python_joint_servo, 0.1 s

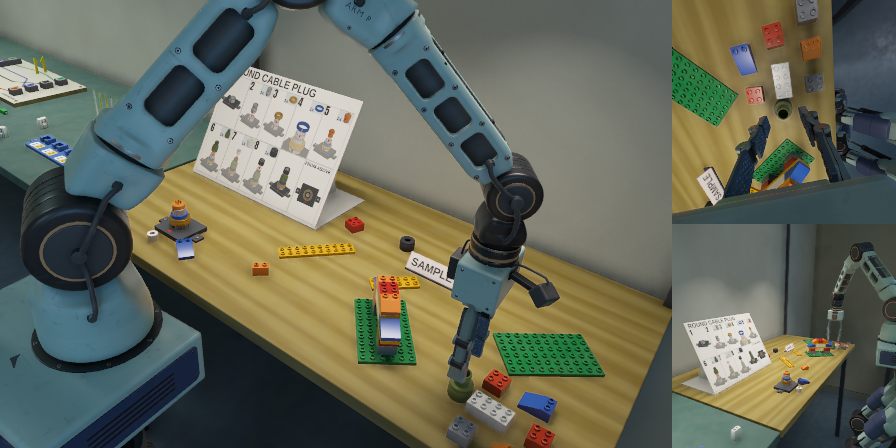R joints 33 37 -18 102 17 43 -150, 371 -361 83, 1 1 -100, -100 1 -1, 53. Torso joints 333. Base. Camera -255 -509 661, 73 45 -52, 56 -83 6
arm.servo_j([0.575, 0.645, -0.319, 1.788, 0.294, 0.757, -2.613])
arm.gripper.move(0.053)
torso.move(0.333)
base.move(0.000, 0.000, 0.000)

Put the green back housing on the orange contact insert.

arm.servo_j([0.577, 0.649, -0.319, 1.789, 0.296, 0.751, -2.612])
